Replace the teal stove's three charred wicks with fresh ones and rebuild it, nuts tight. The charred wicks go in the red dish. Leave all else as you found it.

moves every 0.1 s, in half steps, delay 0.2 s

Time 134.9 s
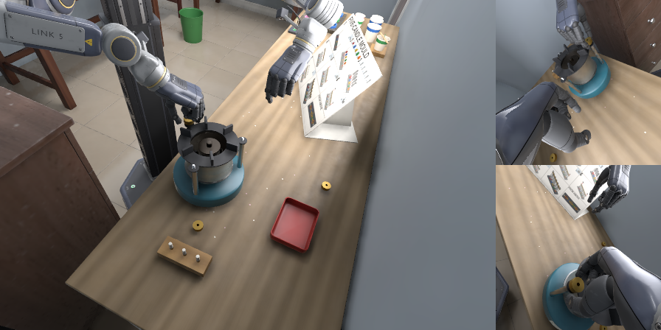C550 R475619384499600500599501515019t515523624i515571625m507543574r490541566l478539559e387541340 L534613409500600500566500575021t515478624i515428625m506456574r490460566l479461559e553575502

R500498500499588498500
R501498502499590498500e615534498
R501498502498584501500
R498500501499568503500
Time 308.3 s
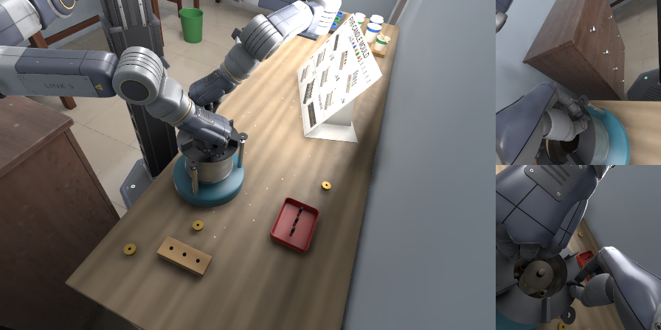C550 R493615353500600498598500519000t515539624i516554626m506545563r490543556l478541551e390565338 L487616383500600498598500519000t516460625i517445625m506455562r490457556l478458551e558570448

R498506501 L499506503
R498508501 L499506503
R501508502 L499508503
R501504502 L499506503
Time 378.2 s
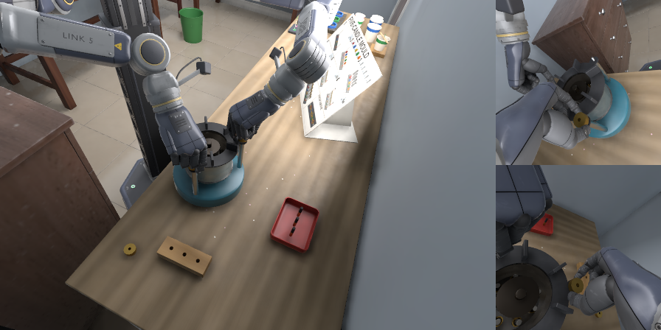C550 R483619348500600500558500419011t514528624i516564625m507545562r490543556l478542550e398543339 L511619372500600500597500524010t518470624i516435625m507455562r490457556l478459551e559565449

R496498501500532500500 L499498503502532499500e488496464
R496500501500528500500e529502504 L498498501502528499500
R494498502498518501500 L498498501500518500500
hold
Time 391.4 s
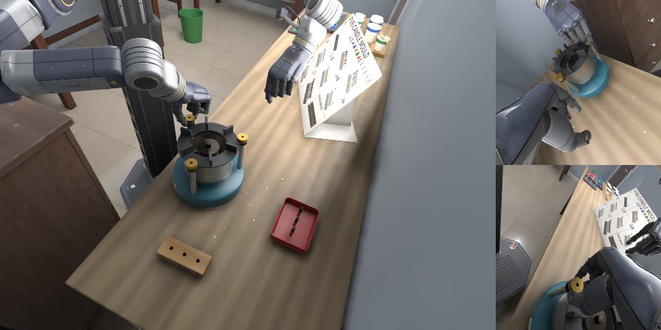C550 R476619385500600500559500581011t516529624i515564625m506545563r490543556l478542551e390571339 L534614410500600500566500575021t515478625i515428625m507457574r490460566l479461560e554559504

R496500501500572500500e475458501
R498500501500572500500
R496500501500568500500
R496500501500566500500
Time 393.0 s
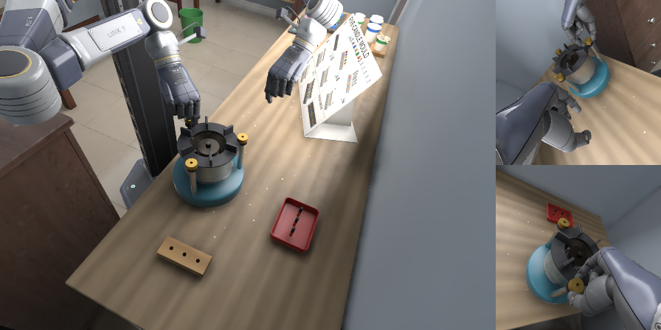C550 R476619384500600500555499417011t515529623i515564625m506545563r490543556l478542551e420569341 L534614410500600500566500575021t515478625i515428625m507457574r490460566l479461560e554559504

R498500501500496500500t501505499i501495499
R498500501500484500500t500499500i500501500e479480491
R496500501500468500500t500498500i500502500
R496502501500448500500t500497500i500503500
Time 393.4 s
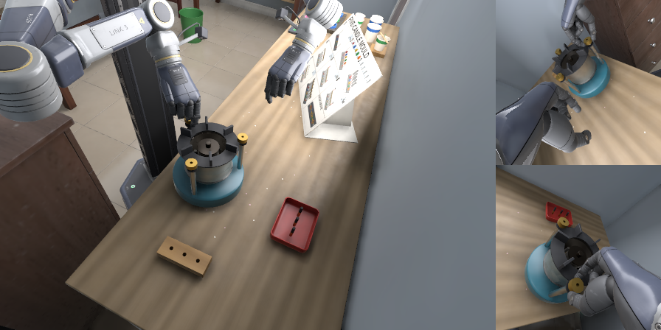C550 R476619384500600500556500417012t515528624i516564625m506545563r490543556l478542551e421567341 L534614409500600500566500575021t515478625i515428625m507457574r490460566l479461560e554559504

R498500501502432499500t500497500i500503500e402478485
R496498500502416499500
R496498500500408500500i500502500m500499505r500498504l500498504e380466500 Le502500499
R496500500500412500500t500499500m500498507l500499503
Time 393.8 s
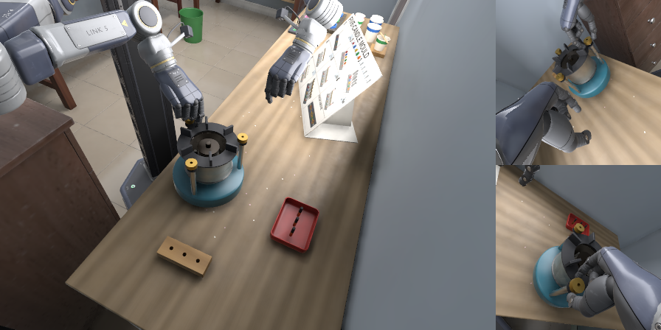C550 R476619385499600500582500443017t515525624i515568625m506545563r490543556l478542551e407563337 L534614410500600500566500575021t515478625i515428625m507457574r490460566l479461560e554559504

R498500501502420499500i500501500m500498508r500498507l501498505
R500498500501428497500t500499501m500500506r500500504l500500503
R501496497501434497500m500500502r500500504l500500503
R500498500501436497500m500500502l500500502
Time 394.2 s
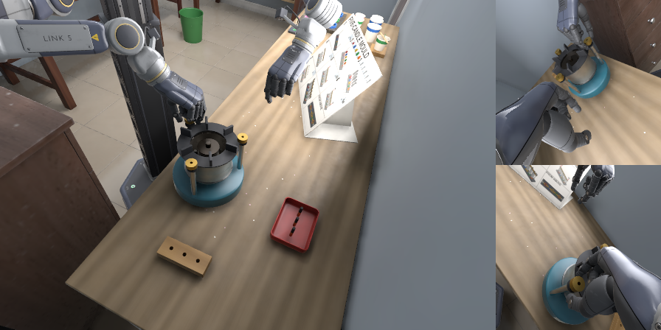C550 R476619385498600499600502505018t515524624i515570625m506543570r490541560l478540555e387555338 L533614409500600500566500575021t515478625i515428625m507457574r490460566l479461560e554559504

R500498500501434497500m500500502r500500502e499566498
R498500501500432500500r500500502l501500501e509592496
R496500501500422500500l501500501
R496500501500408500500r500499501
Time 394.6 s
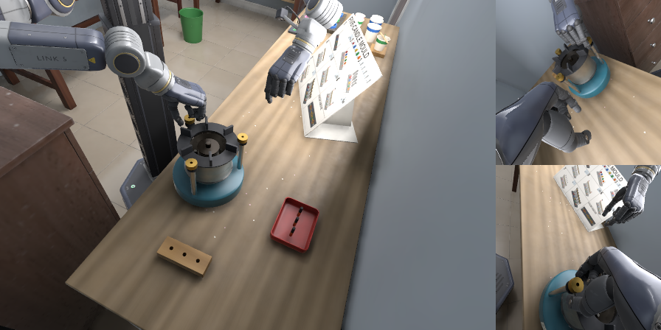C550 R476619384500600500586500551019t515523625i515571625m507543573r490541564l478540558e384558338 L534614410500600500566500575021t515478625i515428625m507457574r490460566l479461560e554559504

R499500503500398500500l500499501e584520495
R499500503500396500500
R499498503498404501500
R499500503500416500500e582488506
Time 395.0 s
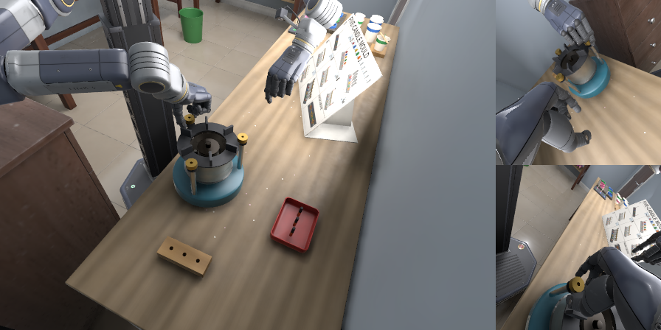C550 R476619384500600500536500593019t515523625i515571625m507543574r490540566l479539559e396569338 L533614409500600500566500575021t515478625i515428625m507457574r490460566l479461560e554559504

R498500501499432498500e565474507
R496500500497450499500
R496498500498470501500
hold
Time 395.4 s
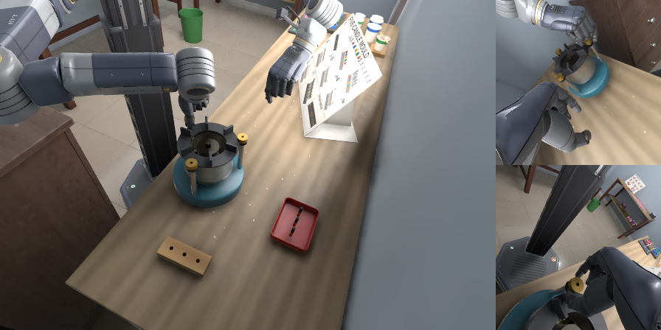C550 R476619385500600501473499596019t515523625i515571625m507543574r490540566l478539560e414567339 L534614410500600500566500575021t515478625i515428625m507457574r490460566l479461560e554559504

R498500501500498500500
hold
hold
hold
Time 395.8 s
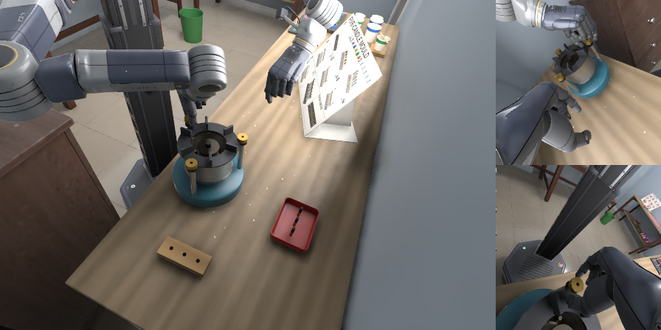C550 R476619385500600500460500592019t515523625i515571625m507543574r490540566l478539560e418567340 L534614409500600500566500575021t515478625i515428625m507457574r490460566l479461560e554559504

Rt500506500i500495500
hold
Rt500506500i500495500
Rt500502500i500499500
Rt501509497i501491497m500500499r500500498l501500499
Rt501517495i502484495m500500497r500500497l501500497
R496500500500504500500t502521493i503480493r500500497
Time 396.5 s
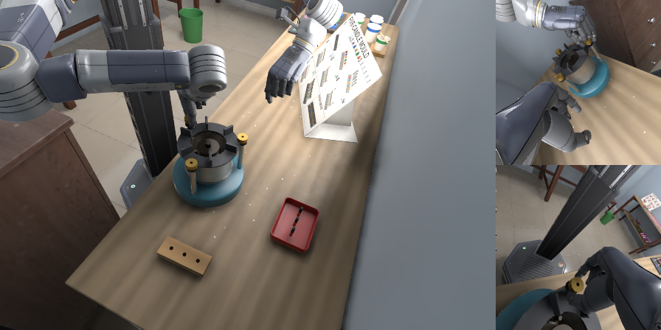C550 R476619385500600500460500592011t515528625i515566625m507543574r490540566l479539559e418567340 L534614409500600500566500575021t515478625i515428625m507457574r490460566l479461560e554559504

R496498500500518500500m500500497r500500497l501500497
R498498501500536500500t503521493i503480493m500500497r500500497e465502492
R498498501499554498500m500500497r500500497l501501498
R496498501499572498500m500500497r500500497l500500498e427502490
R496498501500588500500e415498492
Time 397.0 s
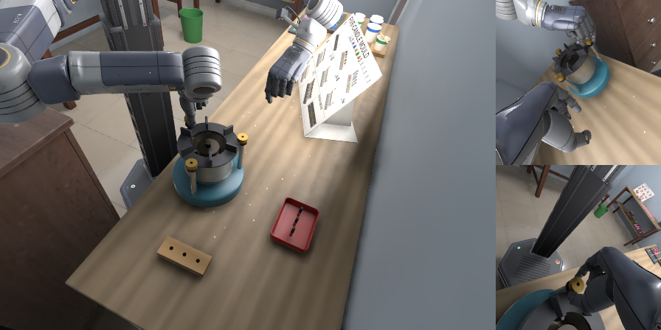C550 R476619385500600500473500596010t514529624i515565625m507543570r490540562l479539556e414567339 L534614410500600500566500575021t515478625i515428625m507457574r490460566l479461560e554559504

R497498499500598500500m500500497r500501497l500500498e409490497
R498498501499598498500
R498498501499594498500m500500497l500501499e429462504
R498498501502588499500
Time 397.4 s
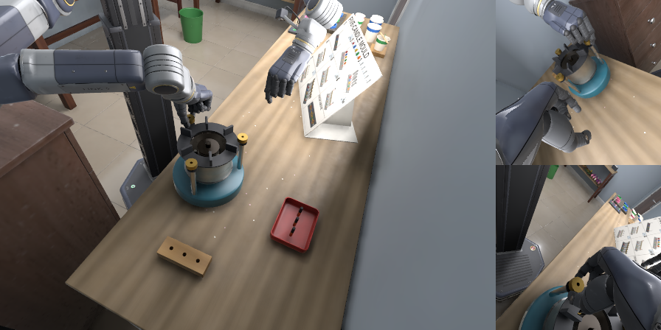C550 R476619384499600500536501593010t515529624i515565625m507543566r490540559l479539553e397566337 L534614409500600500566500575021t515478625i515428625m507457574r490460566l479461560e554559504

R498498501502580499500m500501498r499501499l500501499
R498498501500574500500
R496498501500570500500e496480501
R497498503500566500500m500501500r500502499l500501499
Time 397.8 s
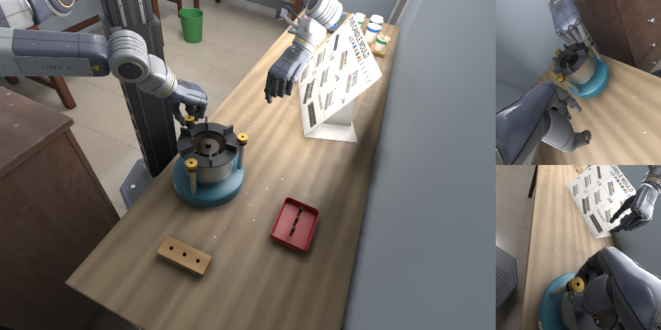C550 R476619384500600500586500552010t515529624i515565625m507544563r490541557l479540552e385557338 L533614409500600500566500575021t515478625i515428625m507457574r490460566l479461560e554559504

R498498501500562500500
R498498501500562500500
R498498501500568500500
R498498501500576500500
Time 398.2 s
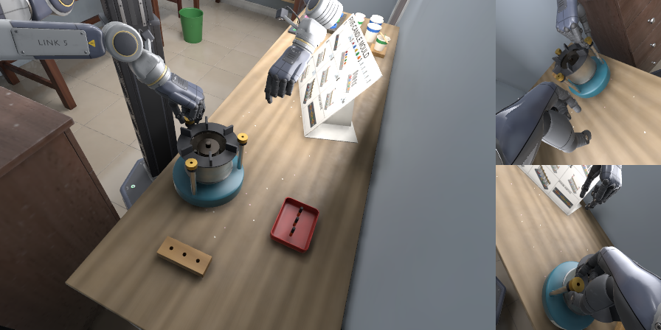C550 R476619384499600500600501505010t514530624i515565625m507545563r490543556l478541551e386555338 L534614409500600500566500575021t515478625i515428625m507457574r490460566l479461560e554559504

R498498501498582501500
R499498503498582501500e617512503
R499498503498576501500e615500513
R498498501498560501500
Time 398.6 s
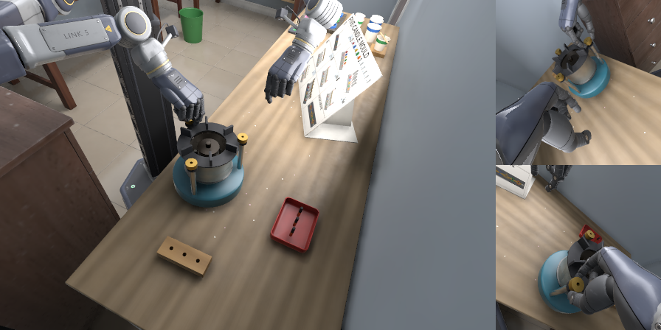C550 R476619384500600500588500452010t515530624i515565625m507545563r490543556l478541551e401563337 L533614409500600500566500575021t515478625i515428625m507457574r490460566l479461560e554559504

R498498501498542501500e559498513
R498498501499522503500
R498498501501508502500
hold
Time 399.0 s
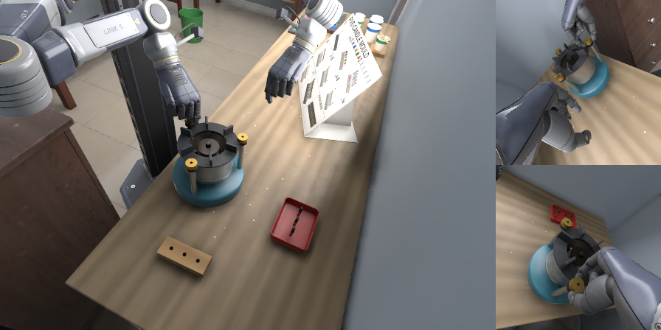C550 R476619385501600500558499418010t514530624i515565625m507545563r490543556l478541551e420564340 L534614409500600500566500575021t515478625i515428625m507457574r490460566l479461560e554559504

hold
R498496501t503515496i502486496
R498496501498496501500t501504499i501496499
R498496501500484500500t500499500i500501500e481484495
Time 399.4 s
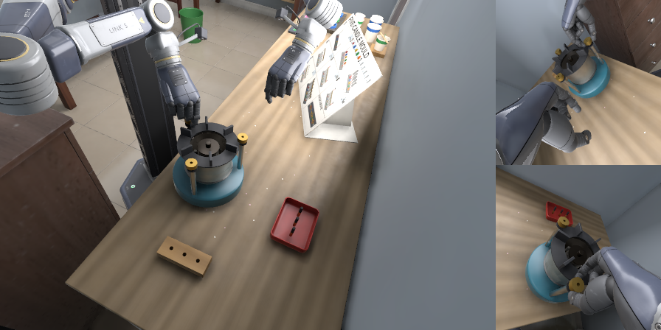C550 R476619385500600500555500417010t514529624i515565625m507545563r490543556l478541551e421564340 L534614409500600500566500575021t515478625i515428625m507457574r490460566l479461560e554559504

R498498501500468500500t500498500i500502500
R496498500500448500500t500497500i500503500
R496498500500432500500t500497500i500503500e398478482
R496500500500418500500
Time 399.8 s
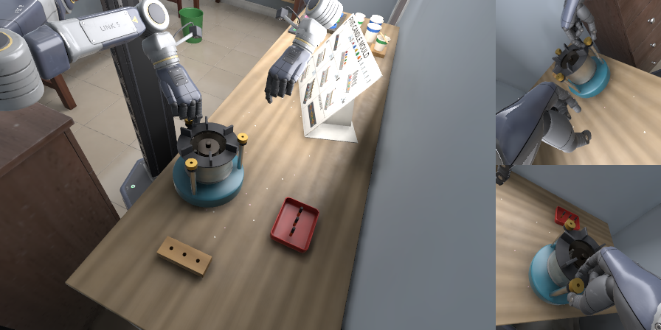C550 R476619385500600500569500428014t514527624i515567625m507545563r490543556l478541551e417561339 L534614410500600500566500575021t515478625i515428625m507457574r490460566l479461560e554559504

R496500501500408500500t500498500m500499502r500499502l500499501e384464500
R496500501502412499500i500501500m500499506r500498504l500499503
R496498501502420499500t501499500r500499503l501498506
R498498501502430499500m499500506r500499506e468444512
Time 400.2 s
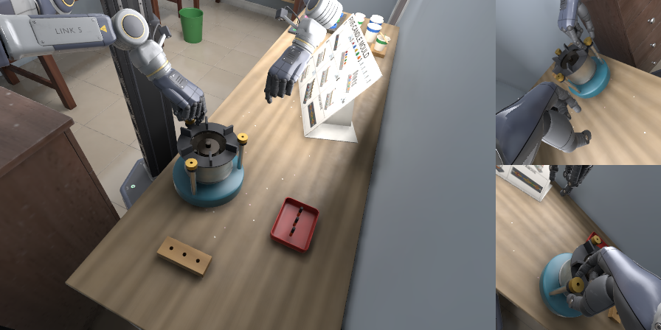C550 R476619384499600499598501482018t514524624i515569625m507544564r490542557l478541551e395555337 L533614409500600500566500575021t515478625i515428625m507457574r490460566l479461560e554559504

R499498498502438499500m499500505
R501498497501440497500m500500502r500500503l500500502
R500500500501436497500m500500502r500500502l500500502e488572492
R498500501502432499500m500500502r500500502e503604490
